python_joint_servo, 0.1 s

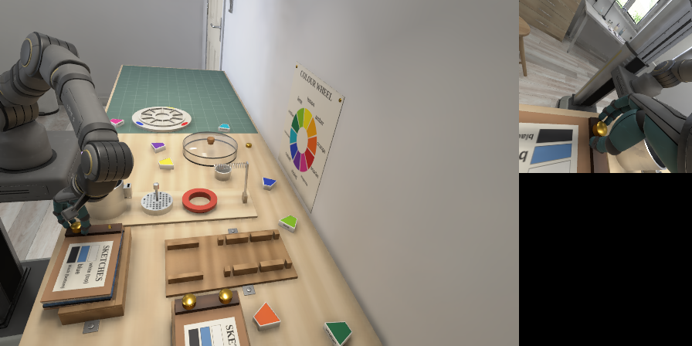R joints 35 46 -31 71 8 102 155, 258 -348 876, -1 0 -100, -75 66 0, 30, tips 12 18 104, 20 60 105, 5 61 105. Torso joints 468. Base. Camera 437 -879 1350, 29 79 -54, 95 -27 13
arm.servo_j([0.617, 0.811, -0.549, 1.247, 0.136, 1.781, 2.708])
arm.gripper.move(0.030)
arm.move_thumb(0.012, 0.018, 0.104)
arm.move_index(0.020, 0.060, 0.105)
arm.move_middle(0.005, 0.061, 0.105)
torso.move(0.468)
base.move(0.000, 0.000, 0.000)

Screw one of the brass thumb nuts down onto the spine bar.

arm.servo_j([0.528, 0.699, -0.505, 1.414, -0.095, 1.600, 2.449])
arm.move_thumb(0.013, 0.017, 0.105)
arm.move_middle(0.005, 0.062, 0.105)
